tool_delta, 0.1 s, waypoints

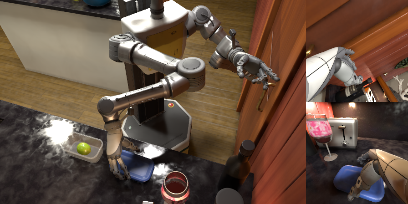R -113 859 434, 52 82 -22, -33 -5 -94, 104, tips 9 -10 133, 25 112 135, 7 113 135, -11 113 131. L 306 602 619, -41 -13 -90, -91 0 41, 60, tips 15 -29 134, 27 -139 121, 6 -72 135, -11 -113 131. Camera 901, -3 76 65, 100 4 0

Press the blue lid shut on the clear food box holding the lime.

R487499518500499501500r500500500 L500500501500500500502t500500500i501495496m500500500
